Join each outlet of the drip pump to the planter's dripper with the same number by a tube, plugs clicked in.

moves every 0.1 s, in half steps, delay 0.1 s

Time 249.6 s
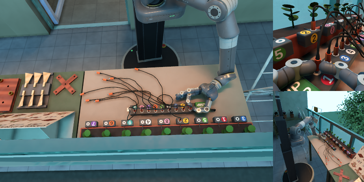C565 R558737330424516437437504577004t500484658i530595677m500511661r470595676e579640411

Rt500518488m500473481
hold
R501502502
hold
R502502501
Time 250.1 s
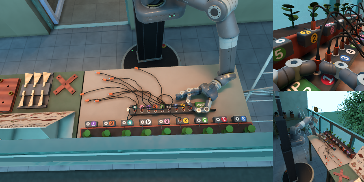C565 R558737330424516437437504577004t500484658i530595677m500511661r470595676e579640411

hold
R500504500
R499506502
R499508502
R500508500
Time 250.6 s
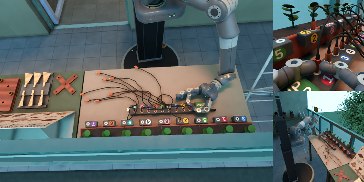C565 R558737330424516437437504577004t500484659i530595677m500511661r470595676e579640411

R501508502
hold
hold
hold
hold
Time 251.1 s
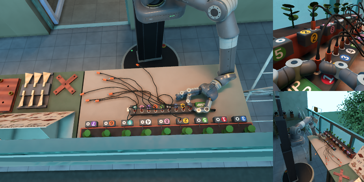C565 R558738330424516437437504577004t500484659i530595677m500511661r470595676e579640411

hold
hold
hold
hold
hold
